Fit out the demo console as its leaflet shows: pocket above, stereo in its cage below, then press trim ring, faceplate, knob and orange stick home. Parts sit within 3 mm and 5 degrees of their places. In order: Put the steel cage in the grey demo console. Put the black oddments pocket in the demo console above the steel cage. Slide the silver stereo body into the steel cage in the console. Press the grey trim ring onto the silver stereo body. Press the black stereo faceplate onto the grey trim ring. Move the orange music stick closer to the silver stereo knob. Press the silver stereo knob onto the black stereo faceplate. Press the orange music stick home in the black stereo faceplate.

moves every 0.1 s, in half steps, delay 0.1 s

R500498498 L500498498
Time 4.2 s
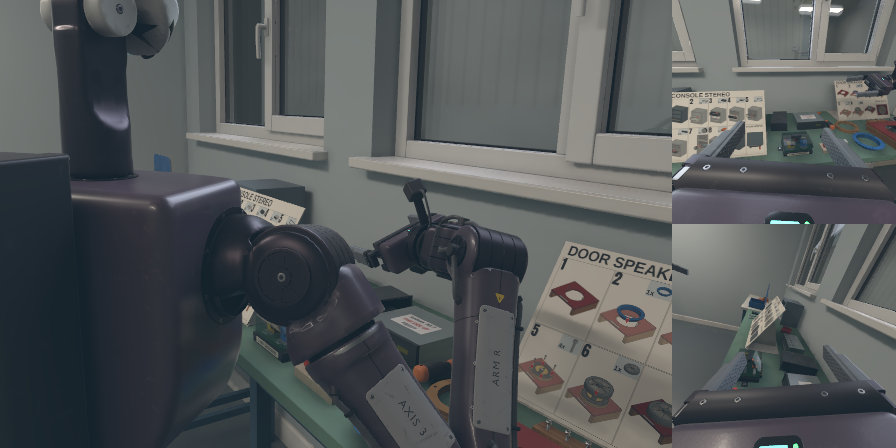C512 R522555482463512592584462538110e536602370 L405554510590508543543509410110e319582415

R508506495
R523520491
R541534487
R557546482
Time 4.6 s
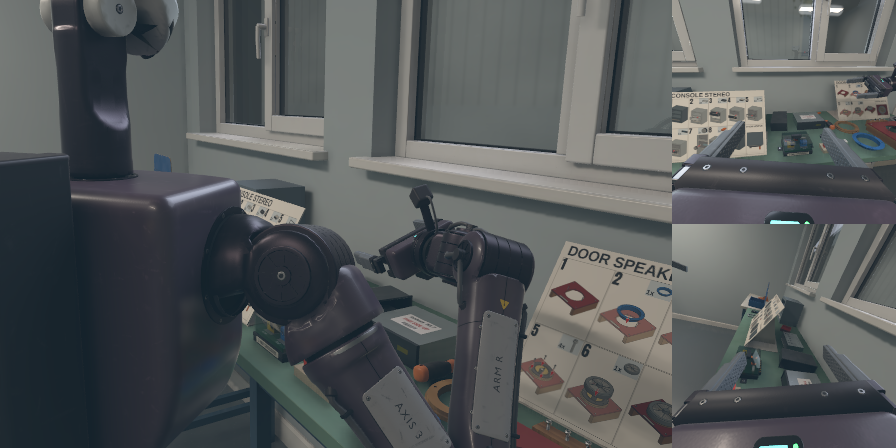C512 R527560480464512592584462538110e533603367 L405553510590508543543509410110e319582416

R570556479
R576562477
R574562477
R565556480
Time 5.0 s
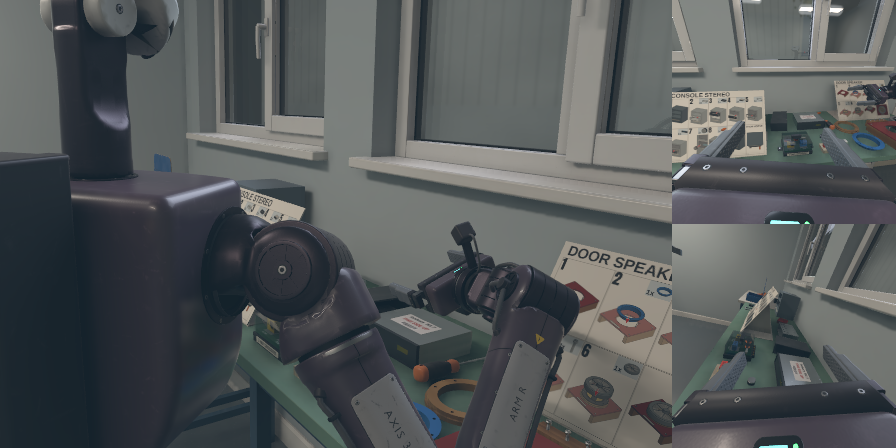C512 R543573476463512592584462538110e529603361 L405553510590508543543509410110e319582416

R551544483
R537530488
R522516493
hold
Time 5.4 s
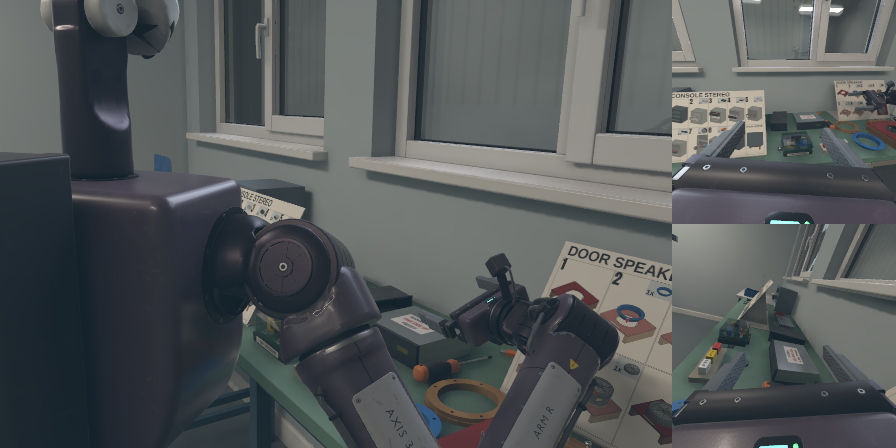C512 R552580473463512592584462538110e530602359 L405553510590508543543509410110e319582416

hold
R498500498
hold
R500498498
R500490498e500496506 L498492498e500492500
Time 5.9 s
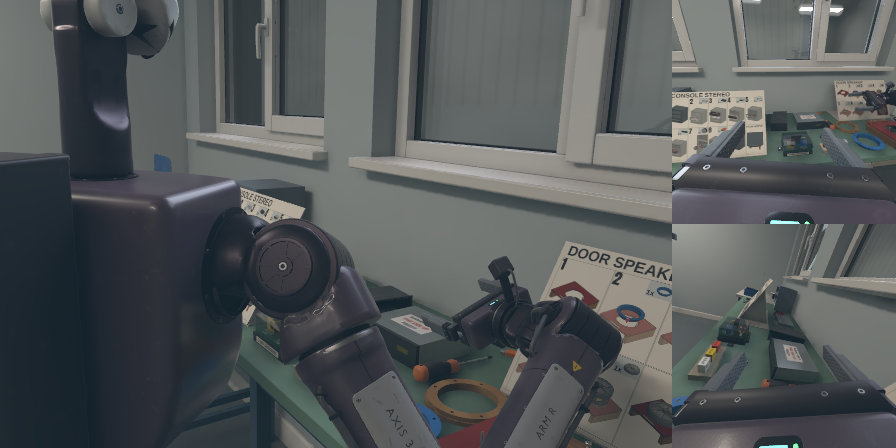C512 R552581473463512592584462538110e530601359 L405553510590508543543509410110e319582416

R498476498e498482506 L498478498e500478500
R498464498e500466502 L498464498e500464500
R498454498e502458500 L500454498e500458502
R500446498e506454502 L500446496e498454506
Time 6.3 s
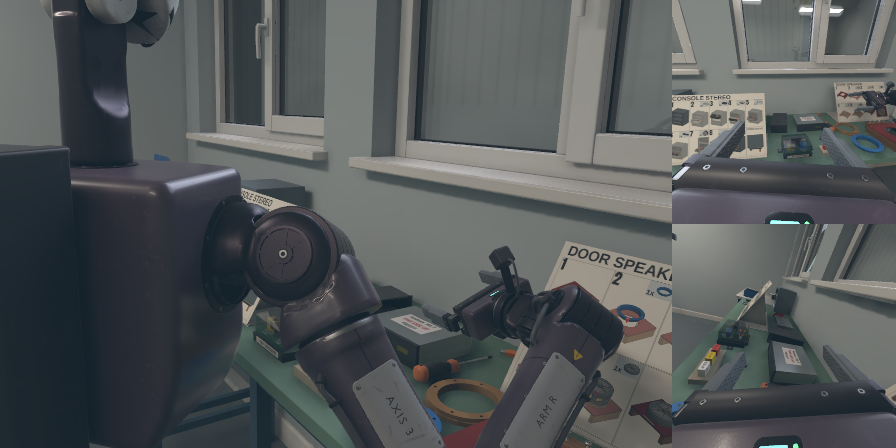C512 R552575473464512592584462538110e530595360 L405548510590508543543509410110e319576416

R500450498e504456502 L500450498e498456504
R498454498e502458500 L498454498e500458502
R498456498e500460500 L498458498e500458500
R498458498e500460500 L498460498e500458500
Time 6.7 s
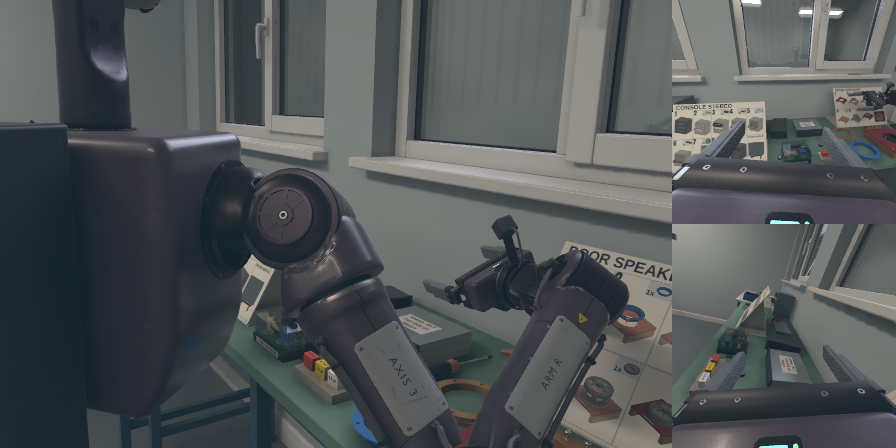C512 R552564473464512592584462538110e531586360 L405537510590508543543509410110e319566416

R500460498e500460500 L500460498e500460500
R500460498e500460500 L500458498e500460502
R500460498e500460500 L500458498e500460500
R498460498e500460500 L498460498e500458500
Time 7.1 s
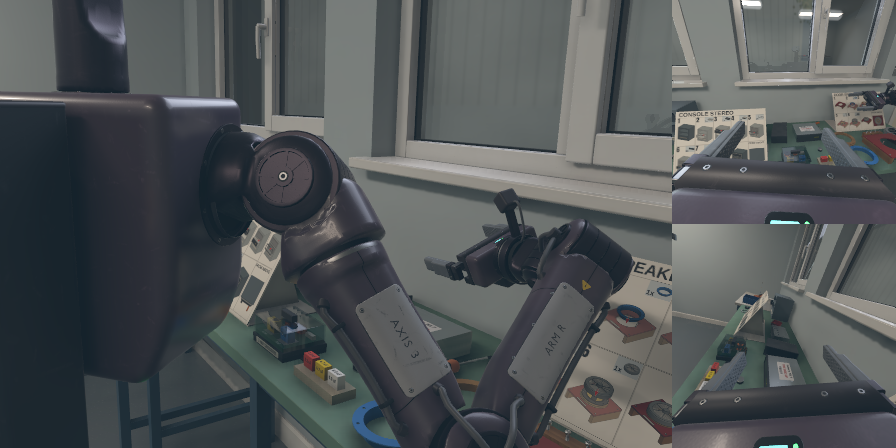C512 R552555473464512592584462538110e531577360 L405528510590508543543509410110e319557417

R498460498e500460500 L498460498e500460498
R498464498e498460500 L498466498e500460496
R500476498e496468498 L498478498e502466494
L498490498
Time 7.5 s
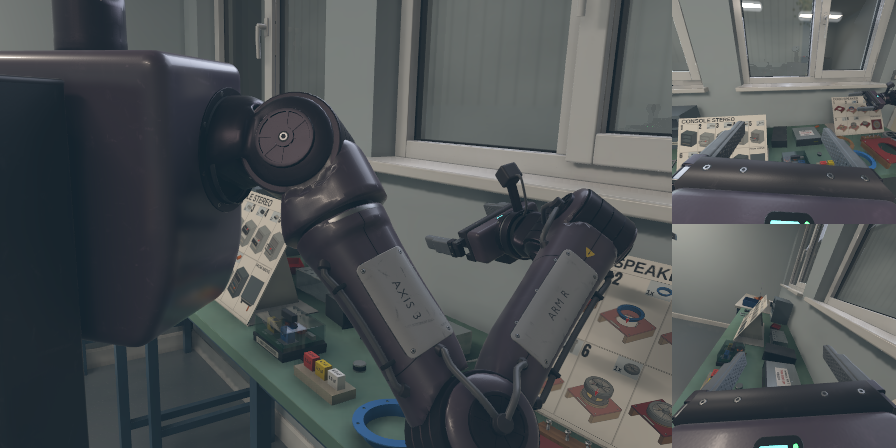C512 R552547473464512592584462538110e530568359 L405520510590508543543509410110e319549416

hold
L500498498
hold
hold
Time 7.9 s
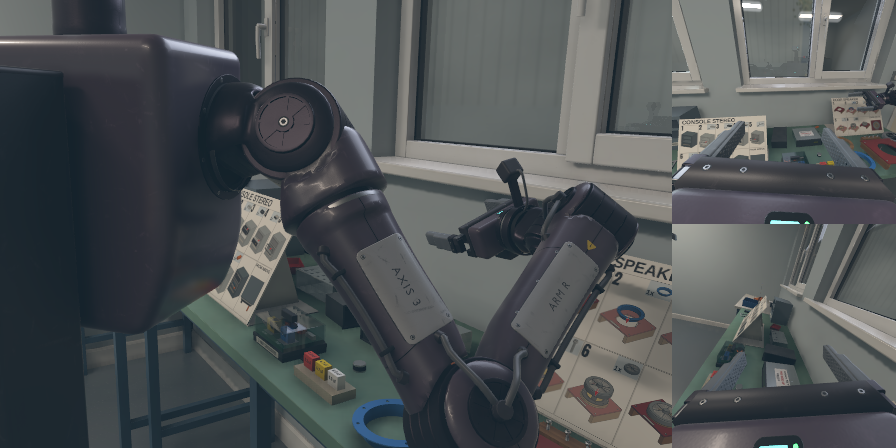C512 R552547473464512592584462538110e530568359 L405520510590508543543509410110e319548416

hold
B503502499
R498498498 B507506499
B512511498
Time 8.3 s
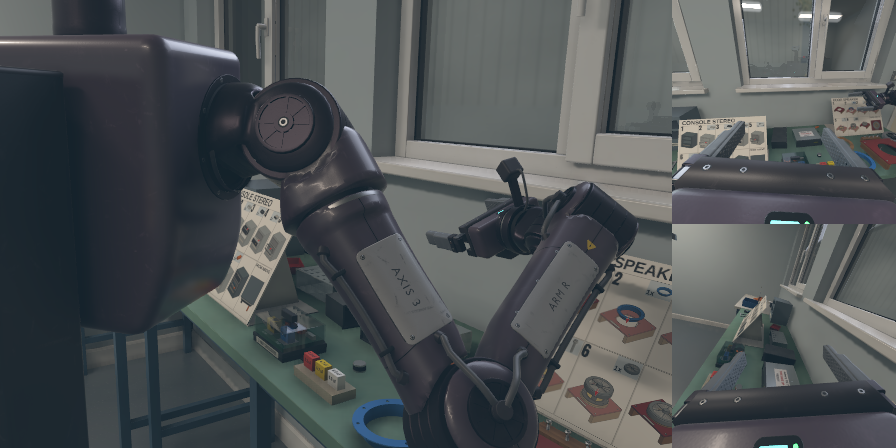C512 R551547474464512592584462538110e529568361 L405519511590508543542509410110e318548418

B517515497
B521519496
B526523495
B530527494
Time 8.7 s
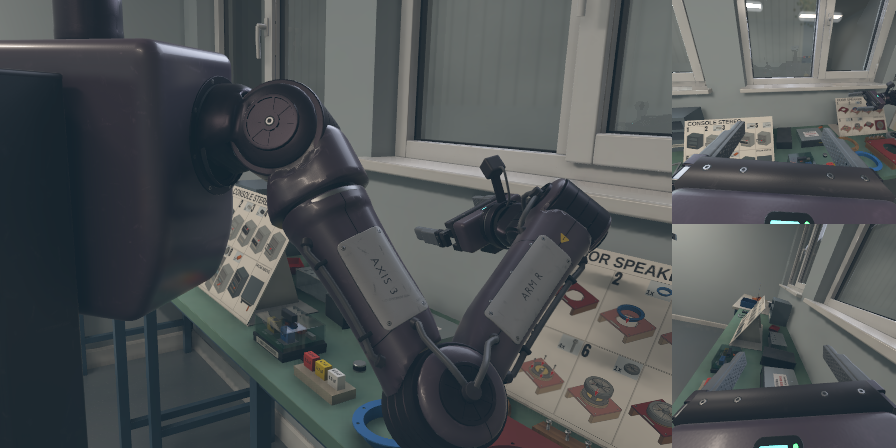C512 R547547484465512593585462537110e524568371 L401519523590508542541509409110e314548430

L498500500 B533530494
B537533493
B541535492
B543538492
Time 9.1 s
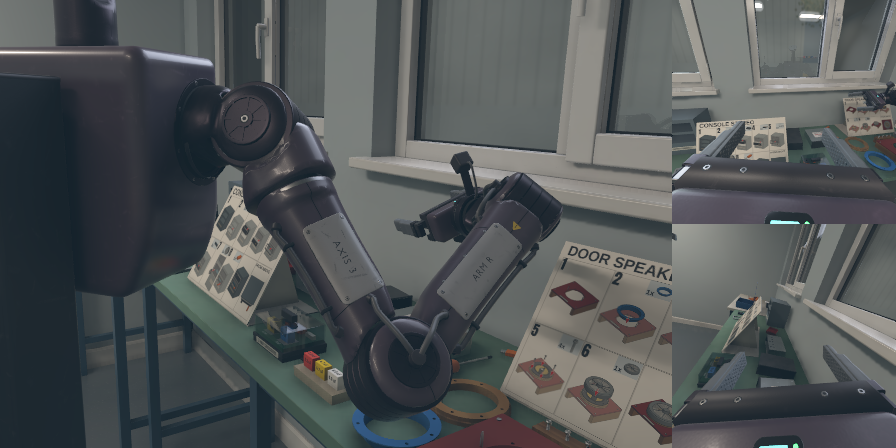C512 R540546501467512594586462535110e514568389 L394519543591508540539509408110e305548452

B546541492
B548543491
B551544490
B552545490
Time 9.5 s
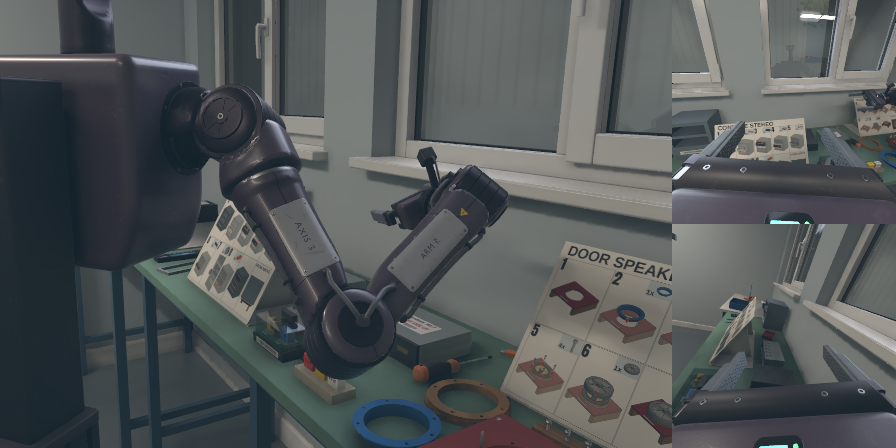C512 R531546524469512594587462533110e502568412 L387520570592508537537509407110e295548482

B553547490
B554548490
B554547490
B553547490
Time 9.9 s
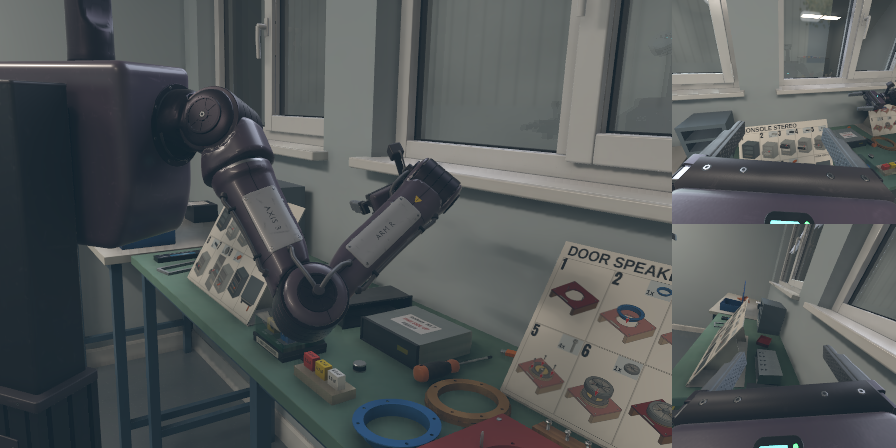C512 R522546550472512595587462530110e490568439 L379520601593508535534509406110e285548515

B553547490
B552546490
B551544490
B549543491
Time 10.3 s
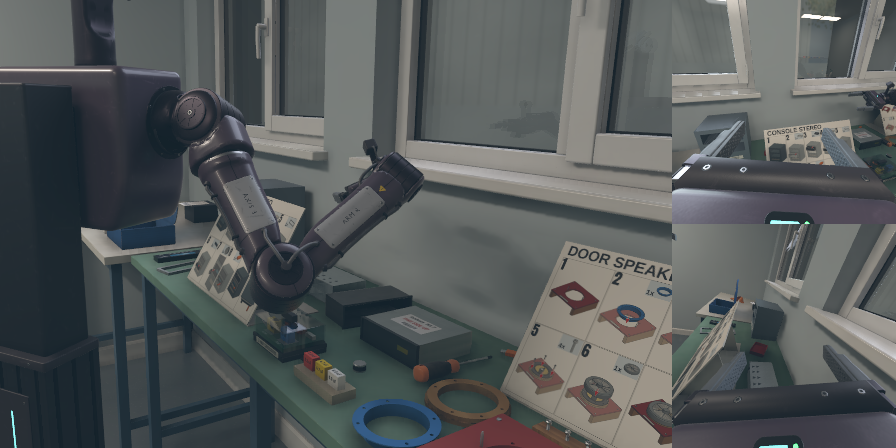C512 R514546575475512596588462527110e478568465 L373520631595508532531509405110e276548547

B547541491
B544539491
B541536492
B537533493
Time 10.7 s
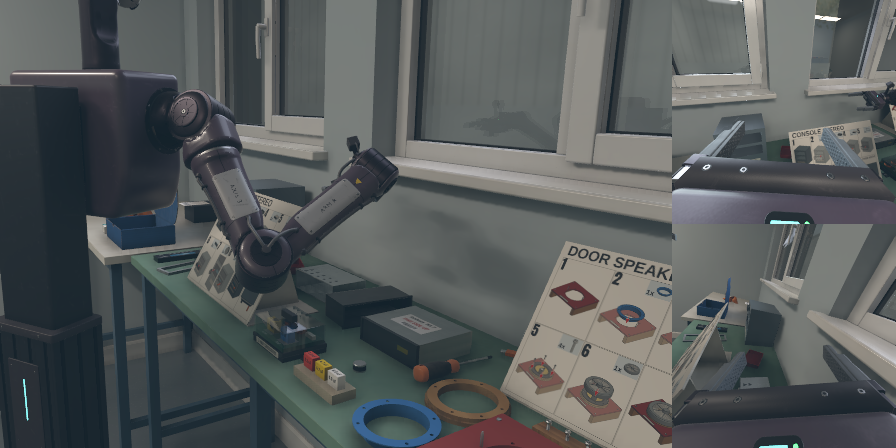C512 R508546597478512597589462525110e469568488 L368520656595508529528509404110e269549575

B534530494
B530527494
B526523495
B522519496
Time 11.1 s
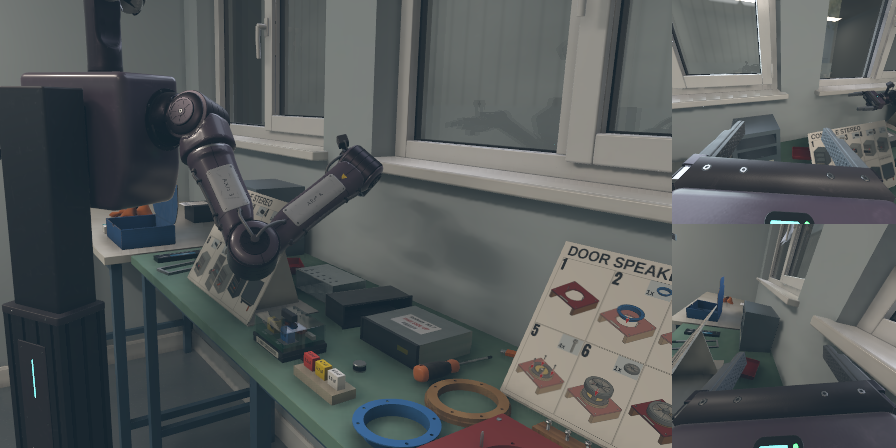C512 R504546612480512597590462523110e463568503 L365520674596508527527509404110e265549594

B517516497
B512512498
B508507498
hold
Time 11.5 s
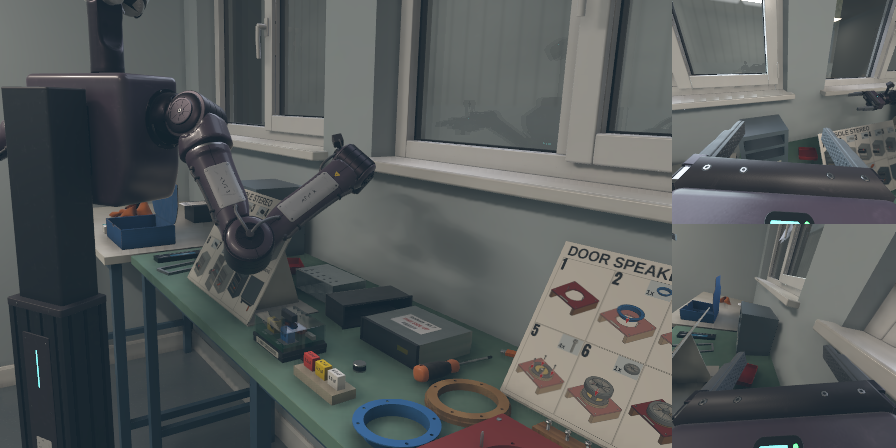C512 R502546619480512597590462523110e461568510 L364520682596508527526509404110e263549603

hold
hold
hold
hold
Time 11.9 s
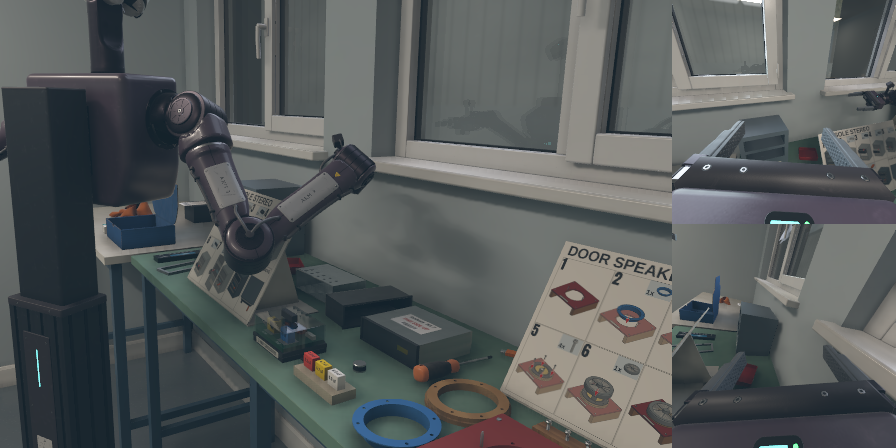C512 R502546618481512597590462523110e461568510 L364519681596508527526509404110e263548603

hold
R496520500492498501500e513480483
R496544500480494501500e526462470
R494568502470492502500e540456479
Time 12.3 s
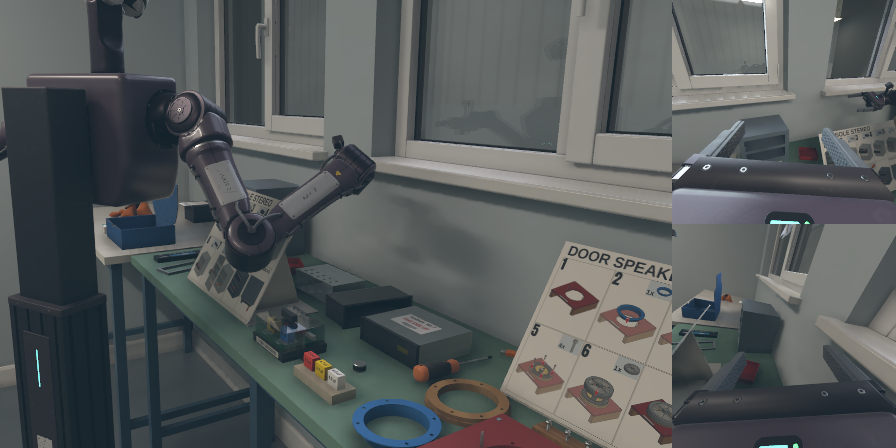C512 R502551619478519596589464527110e464564507 L364520681596508527526509404110e263548603

R492586503462490503500e549452487
R490600503456488503500e561434486
R490606505452488503500e570426499
R490608503450488503500
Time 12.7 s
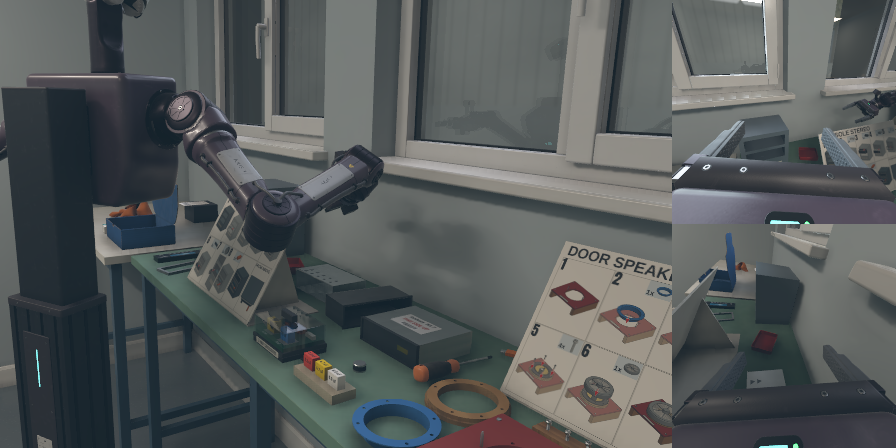C512 R500573621469547582587479545110e476551505 L364519681596508527526509404110e263548603

R490604501450490501500
R492594499454492499500e561450544
R494584498460494499500e553460552
R494574500470496498500e539468545
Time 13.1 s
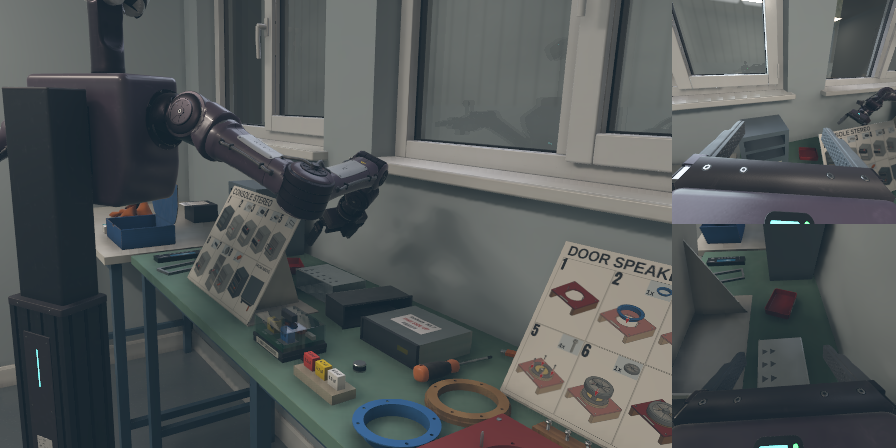C512 R498595621464572559584498555110e490539514 L364520681596508527526509404110e263549603

R492564503484498499500e520490533
R490552505494500500500
R489542507
R494526504
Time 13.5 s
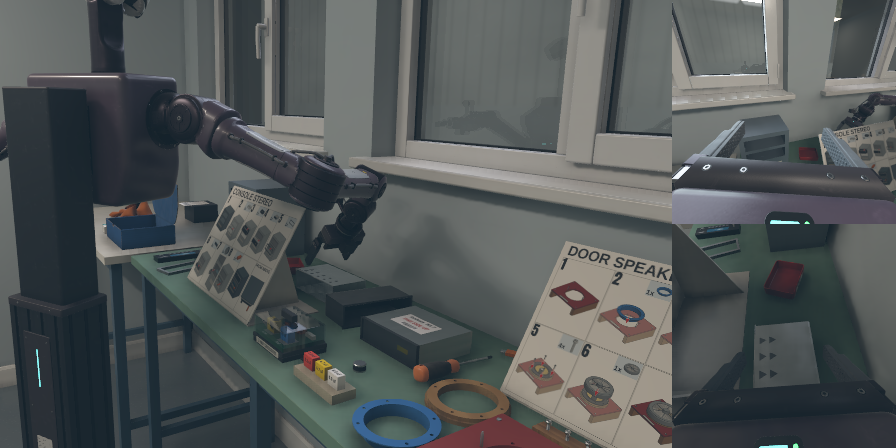C512 R497607623463577553583501555110e492540519 L364519681596508527526509404110e263548603

R496508502
hold
hold
hold
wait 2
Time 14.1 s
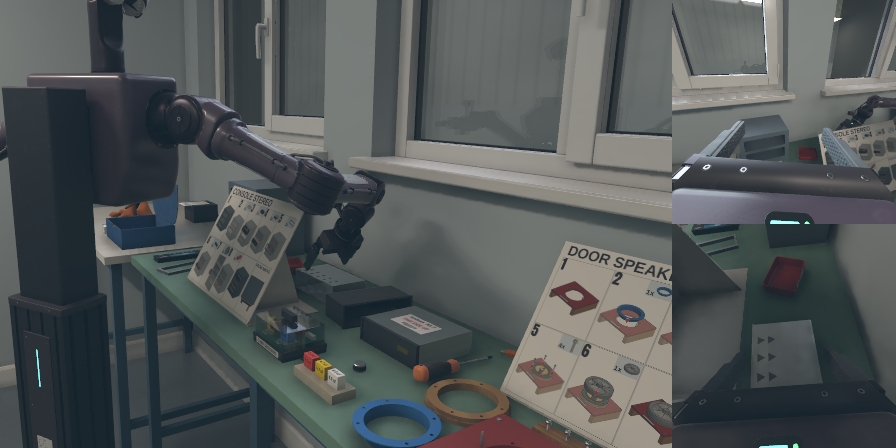C512 R497608623464577553583501555110e492541520 L364520681596508527526509404110e263548603

R498496496
hold
hold
R503506490
R507514484500498500500
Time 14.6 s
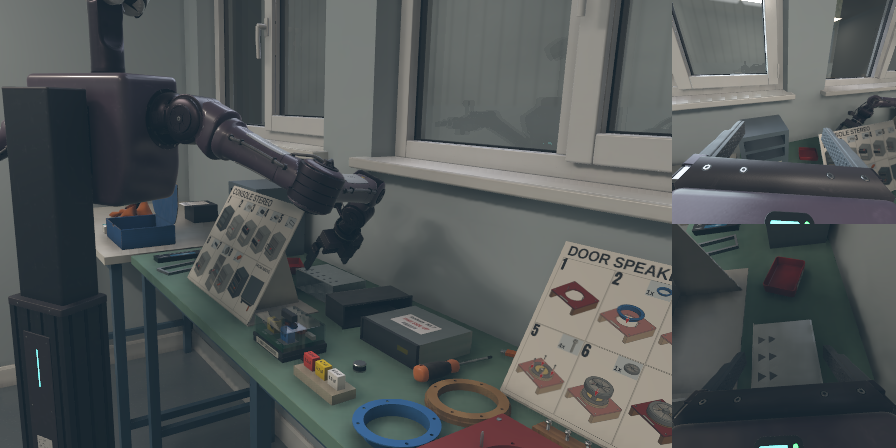C512 R497608623464577553583501555110e492540519 L364519681596508527526509404110e263548603

R505520488
R500524494
R498524498
R498524498
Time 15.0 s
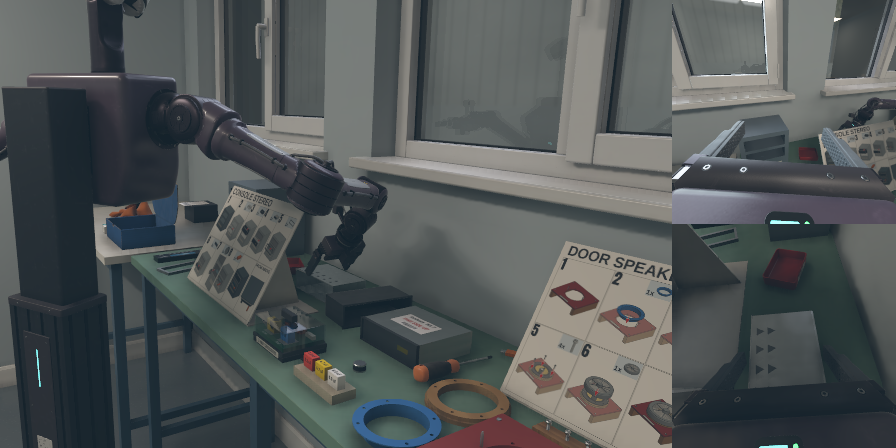C512 R498613621463577553583501556110e491542520 L364519681596508527526509404110e263548603

R498524500
R498522498
R500512498
hold
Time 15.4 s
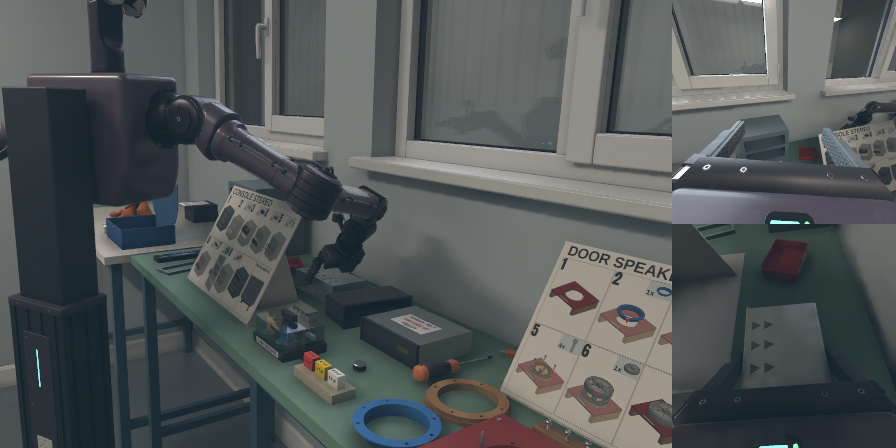C512 R498618621463577553583501556110e491544521 L364520681596508527526509404110e263548603

hold
R498498498500500500460
R498498498500500500460
R498498498500500500460
hold
R498498498500500500460
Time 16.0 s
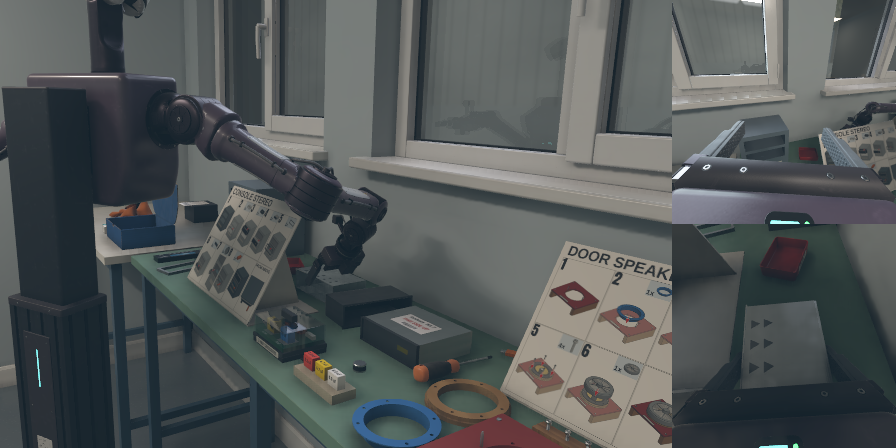C512 R498619621463577553583501556106e491544521 L364520681596508527526509404110e263548603

R498498498500500500490
R498498498500500500490
R498498498500500500490
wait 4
R498474500
R496448502
R487428513502500500500e506484496
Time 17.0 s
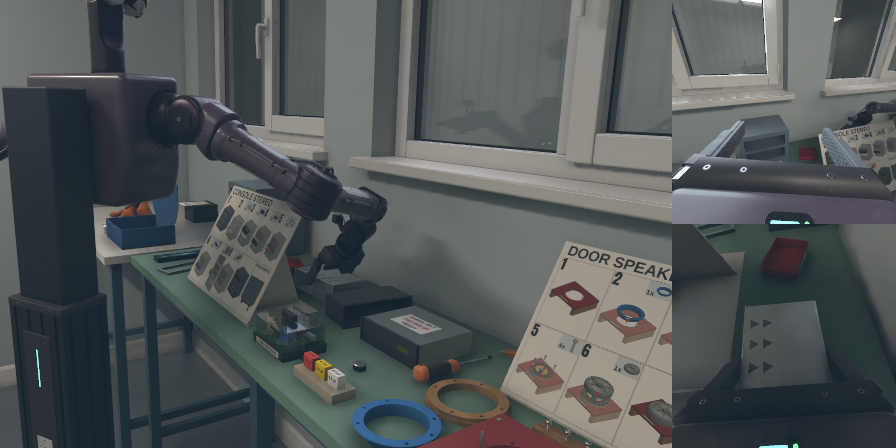C512 R498615621463577553583501556106e492541519 L364520681596508527526509404110e263548603

R472420530504500504500
R457414549504502506500
R446410565504502506500
R439412570504500506500
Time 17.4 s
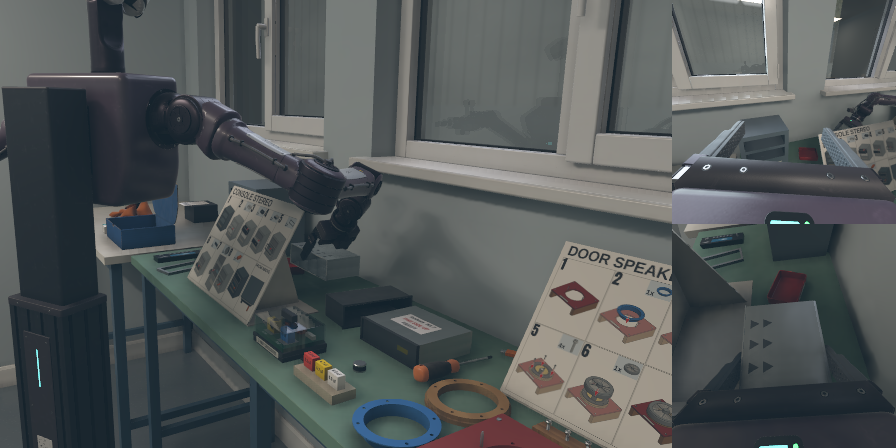C512 R491598629461575554583503555106e493541523 L364519681596508527526509404110e263548603

R439414570504500506500e514508555 L498500498498500500500
R437416570504500506500e516500561 L498510500490498497500
R437418572504500506500e516496567 L496520504482494493494
R435422574506500504500e515490575 L495530508475492488500
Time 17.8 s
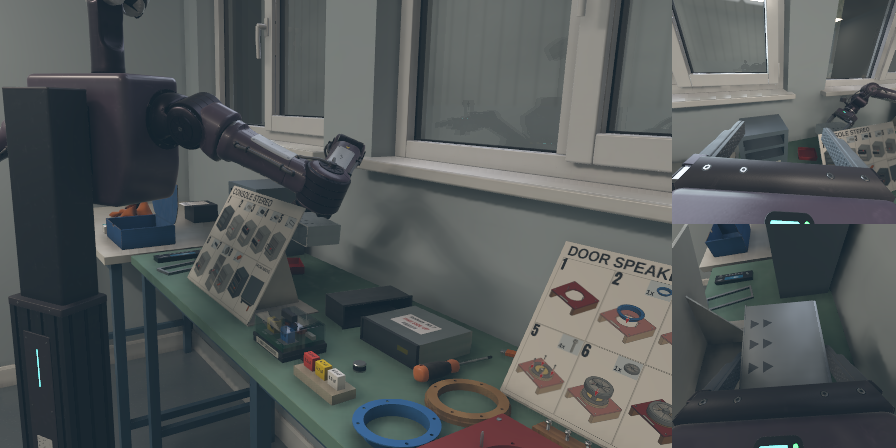C512 R477579646458571556583506555106e497542537 L364521682596508527527503404110e264549602

R433424574504500504500e513486579 L495536512469492488489
R431426576504500504500e510478587 L495544514461490485500
R429430577504500504500e502480592 L495550514457488483484
R427434575e496478596 L495552514455488481500
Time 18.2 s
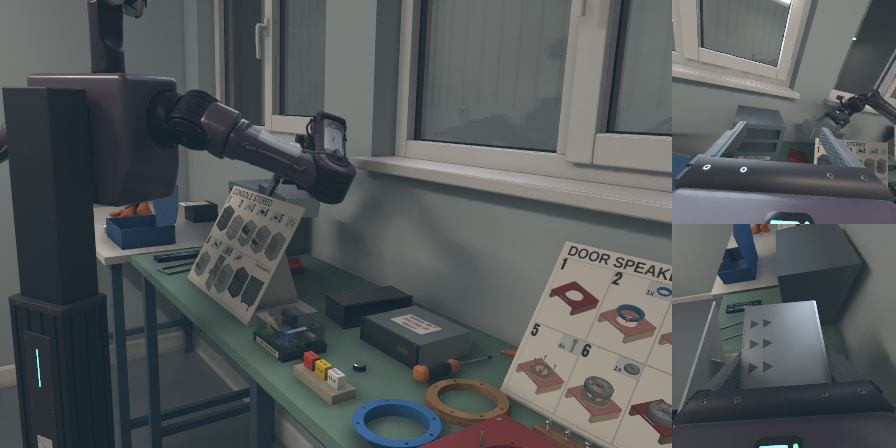C512 R462564663456569558583507555106e499538556 L364530685594506532533475409094e266553597

R425438577504498502500e485480601 L495554516453488479495
R423444577 L495554516453486479500
R419452577502498500500 L497554516453488479496
R415460577502498500500 L497556516453488477500
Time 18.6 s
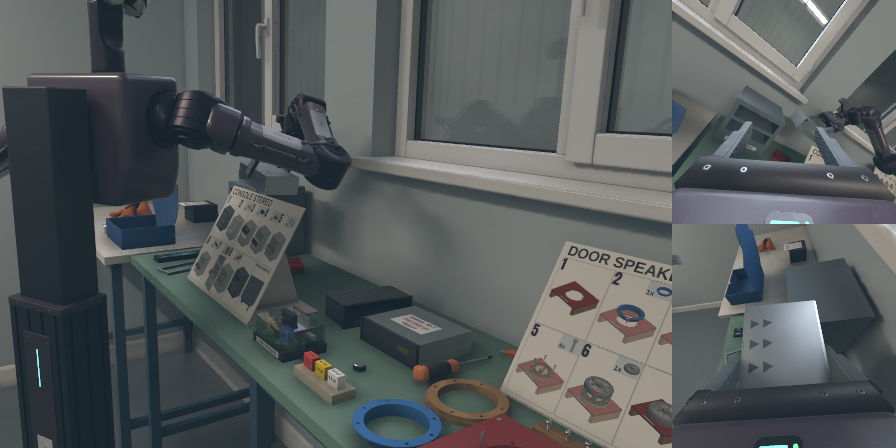C512 R445551681454567558582508556106e493533579 L363543689592504540534439428085e270558593

R411466576502496500500 L495554516456488475500
R407478572500496498500 L495554516456488475500
R403490570500494496500 L497554516456488475500
R402508564500494494500 L497552514458490473500
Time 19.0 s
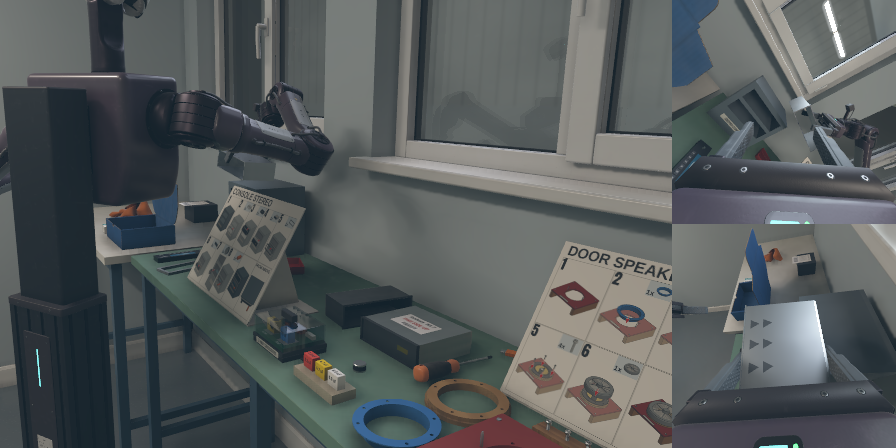C512 R425546699453568556581507559106e481527599 L362555693589502546525413457085e275563589

R402524556498492494500 L497550514458490473500
R403544544499492492500 L497550514460490473500
R408560532499492490500 L499548514464490476500
R417570516497490490500 L511532515475494482500
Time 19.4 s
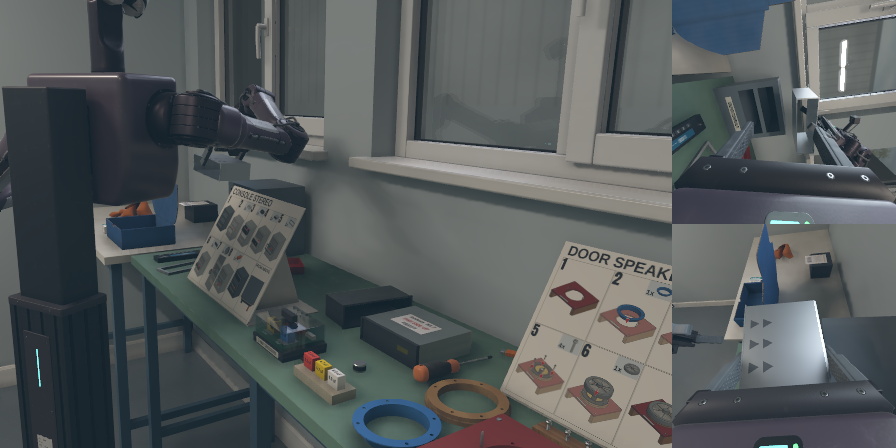C512 R403553711454572552577503564106e465524612 L361567698585500553507401489085e282569587

R431572505497490492500 L525514516487498491500
R452562499496494494500 L529504518494498498500
R470544496498496496500 L529502518496498498500
R486520495 L529500516
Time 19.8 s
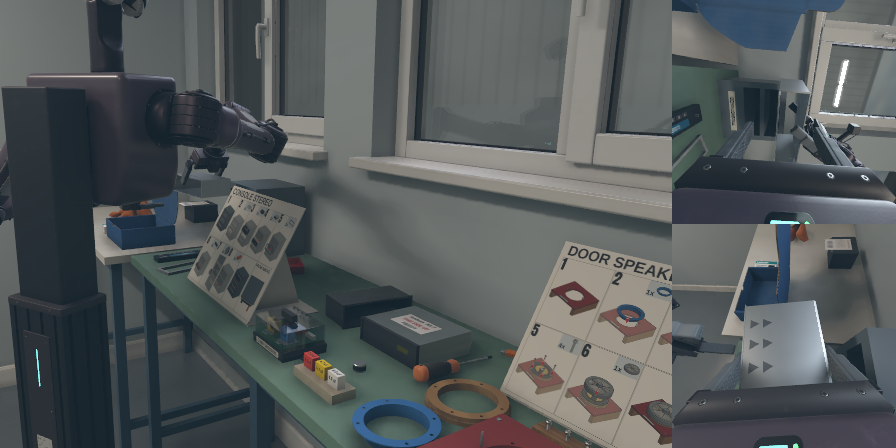C512 R389568713456576547573500568106e455526616 L366571702584500555500400499085e285572591

R496504494 L525500512
R500496494500500500500 L516498505
hold
hold
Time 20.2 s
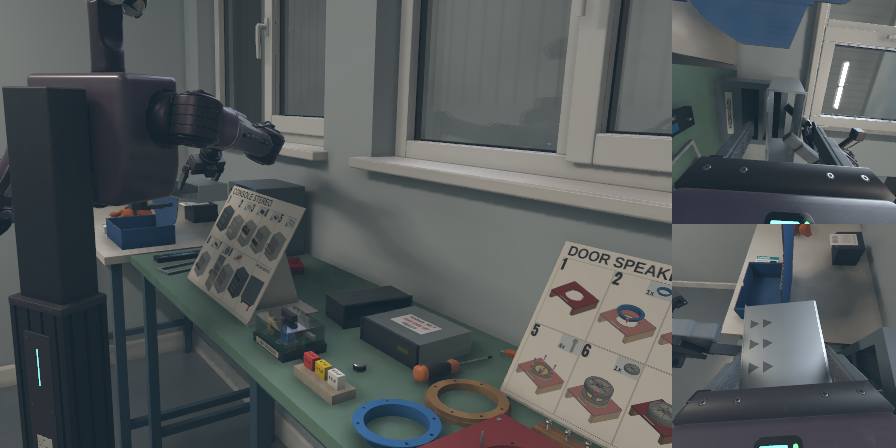C512 R388570713456577547573500568106e455527616 L371571705584500555500400500085e287574594

hold
hold
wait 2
R504498494 L502496494
hold
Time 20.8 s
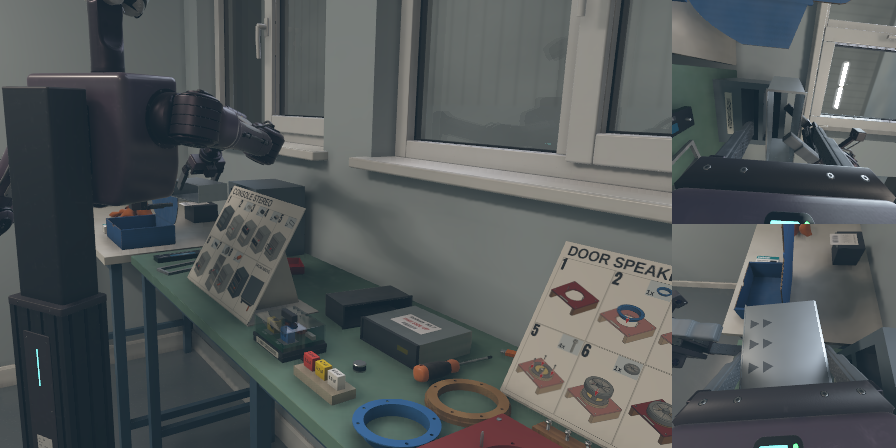C512 R388570713456577547573500569106e455527616 L370571705584500555500400500085e287574594

L500496496
R500496496
hold
L508498501
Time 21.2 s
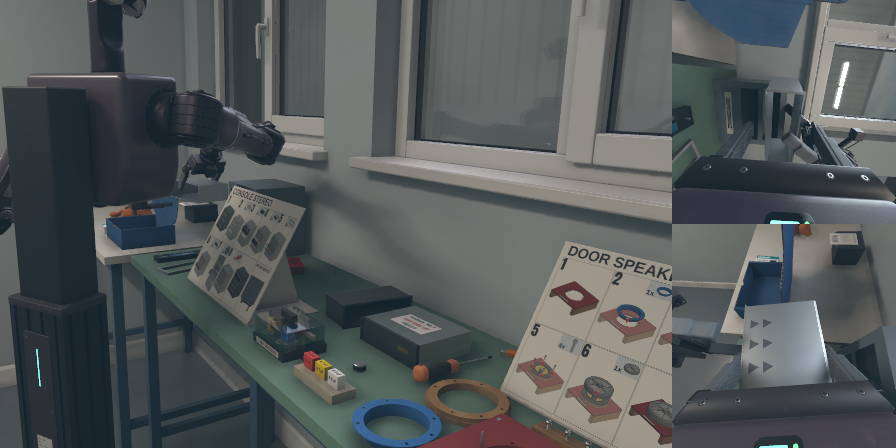C512 R388570713456577547573500569106e455527616 L370571704584500555500400500085e287574594

L521500509
L533500518
L539500523
L539500523
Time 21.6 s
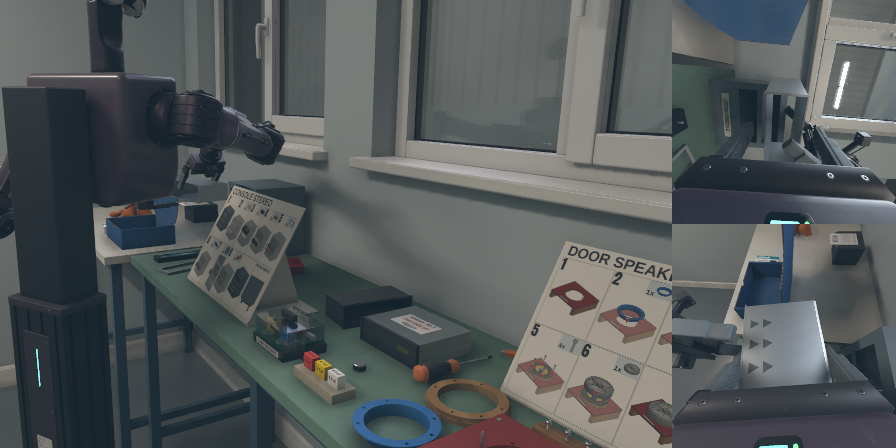C512 R388570713456577547573500568106e455527616 L377571709584500555500400500085e290576600

L535500518
L525498512
hold
L502498498
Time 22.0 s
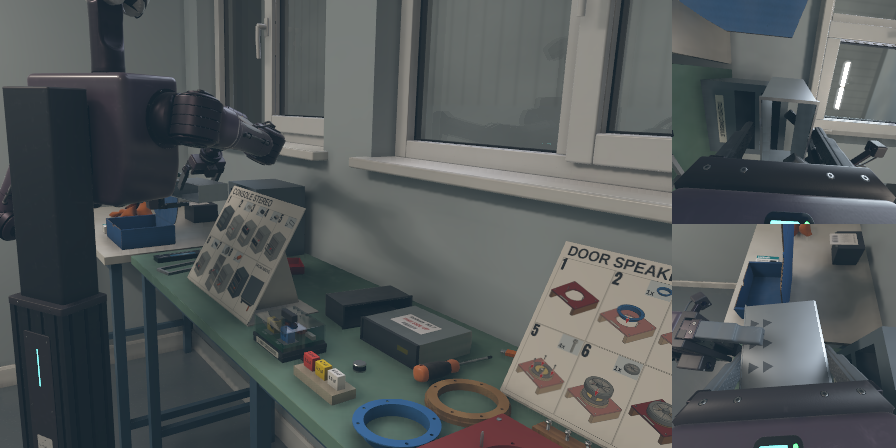C512 R388570713456577547573500569106e455527616 L382572712584500555500400500085e293577604

L500496496500500502460
L500496496500500502460
L500498498500500500460
hold
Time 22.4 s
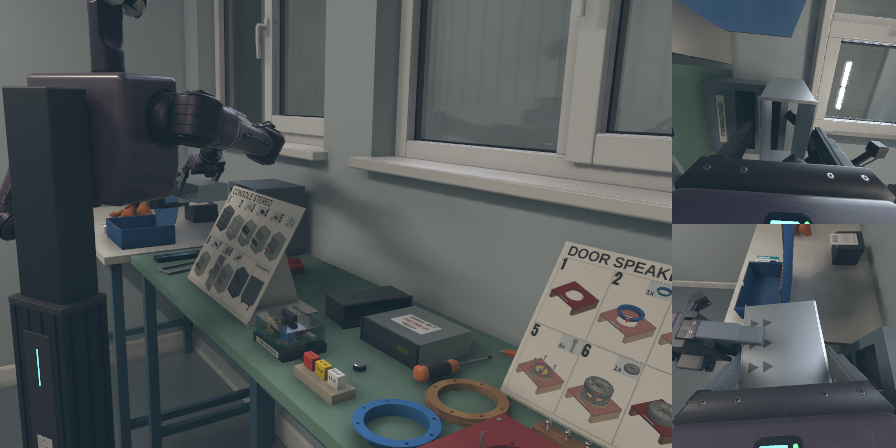C512 R388570713456577547573500568106e455527616 L382571712584500555500400500073e293577604

L502498496502500500460
L500498496502500500460
L500498496500500500490
L500498496500500500490
L500498496500500500490
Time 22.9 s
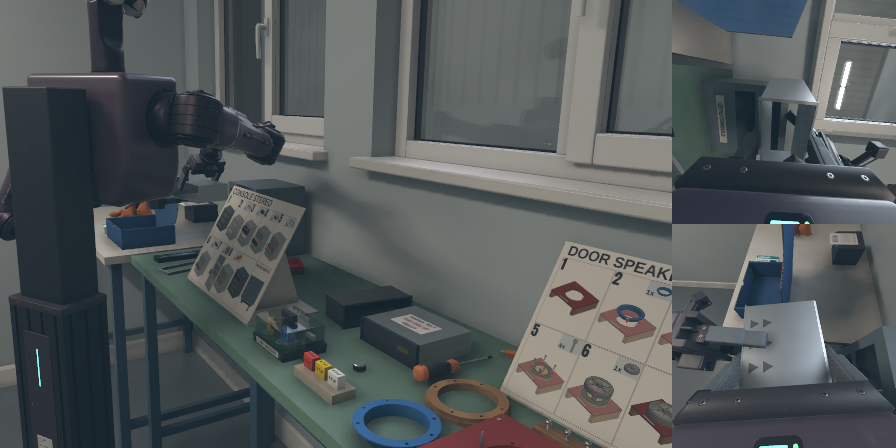C512 R388570713456577547573500569106e455527616 L382572712584500555500400500056e293577604

L502498496
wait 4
R500498496500500500514
hold
R505490492
R515472481
R526452470
R539442460e535492486
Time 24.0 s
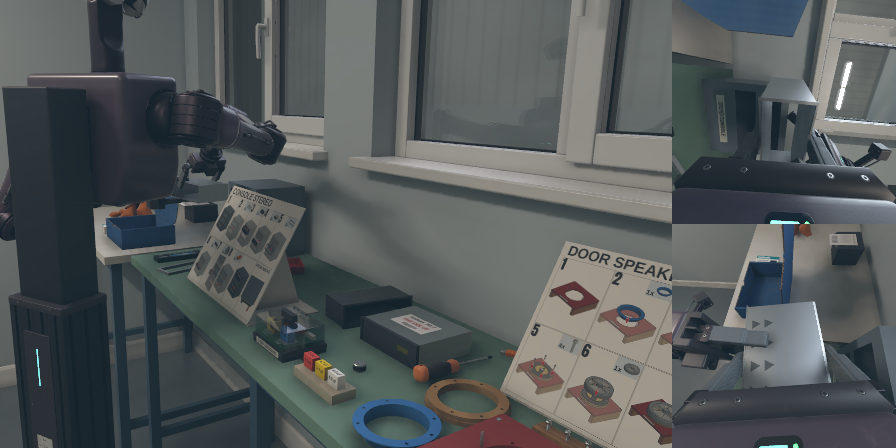C512 R390566711456577547573500568110e459526615 L382572712584501555501400500056e293577604

R553440451500502500500 L504504496502502498500
R574456447498506500500e562492466 L510522495502506498500
R590470444496510500500e573486455 L520546493502512496500
R602484441496514498500e580474445 L533572492504518494500
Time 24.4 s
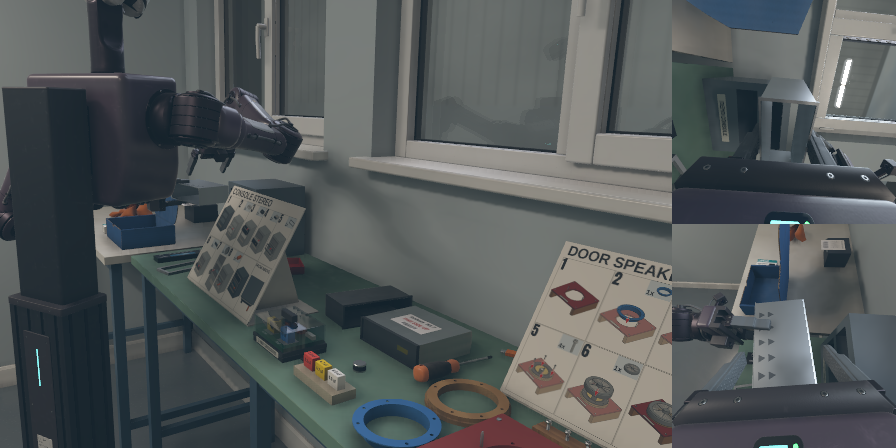C512 R403555700458577548575500566110e473524607 L384575712585499552500400499056e294577606

R606494439496518498500e581478433 L537586490504520494500
R608502439496522498500e575476427 L537588488504520494500
R608510439494526498500 L536572494502516496500
R608516439496532498500 L538544505502510498500
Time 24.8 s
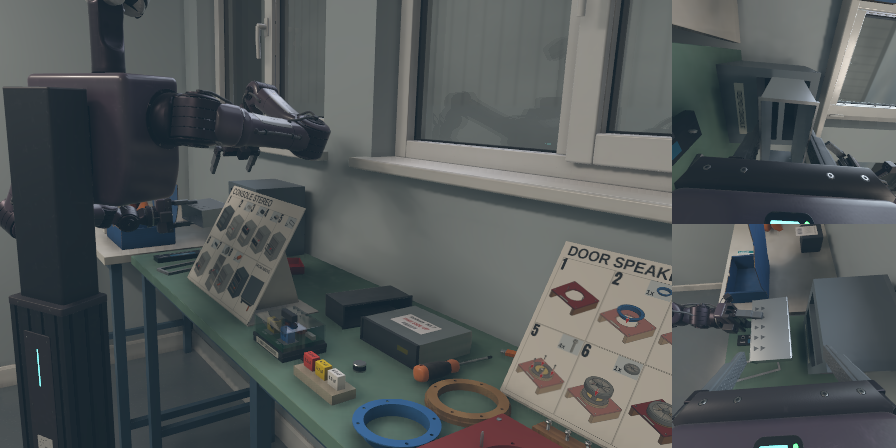C512 R427554688467579552584500554110e490520590 L392595710592494538495400496056e298578616

R606524439496536498500 L539520515
R606530441496538498500 L539508519
R604536443498540498500 L529502516
R602544445502542498500
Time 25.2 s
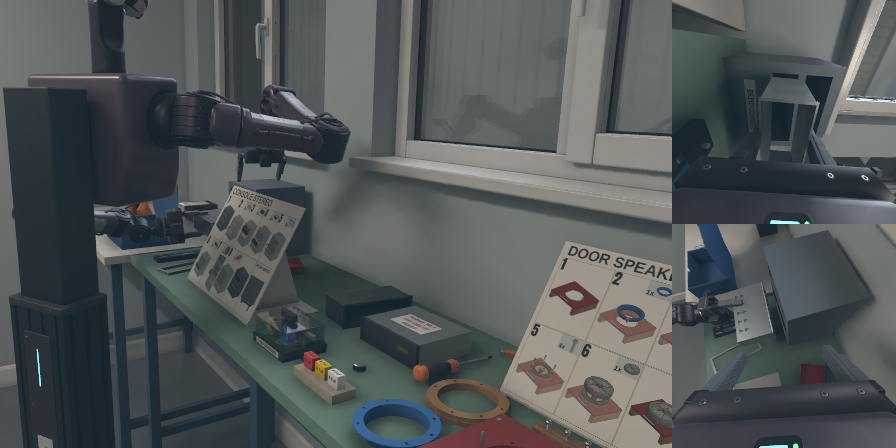C512 R450560675483580557596500528110e499523572 L400599714593493536494400496056e305578623

R600548447504546498500
R596552446504548498500
R592556448506548498500
R585556454510546499500
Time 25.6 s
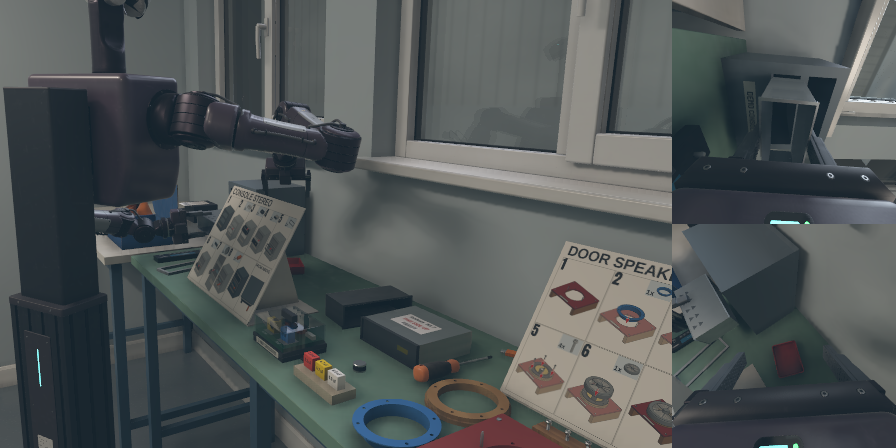C512 R472571663505579561600498493110e502525553 L401600714593494536495400496056e305578623

R573548461510540501500
R552534471508528501500
R529522482506518498500
R511510491
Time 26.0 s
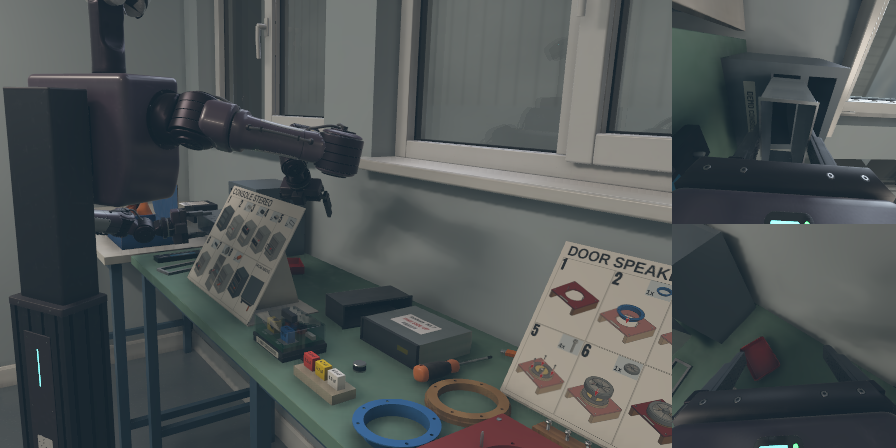C512 R487581656522575563594500467110e502526542 L401600714593494536495400496056e305578623

hold
hold
L500498498
hold
hold
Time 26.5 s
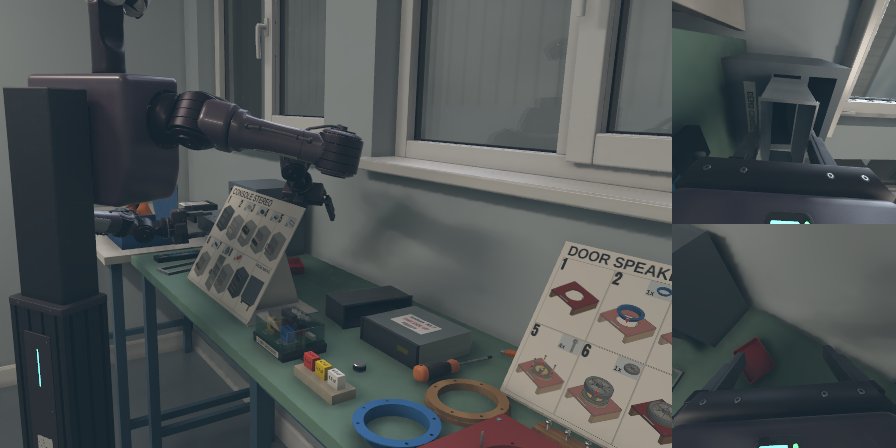C512 R487582655524574563594500465110e502526542 L401600714593494536495400496056e305578623

R496496502 L498496500
R494498502
R496498500
L496498498
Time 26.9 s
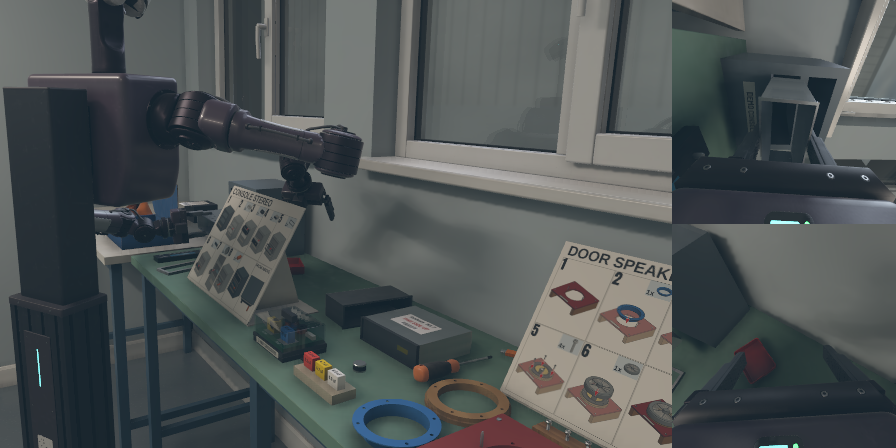C512 R487582656523574563594500465110e502526542 L401600715593494536495400496056e305578623

hold
hold
L504498500498502498500
L508498501
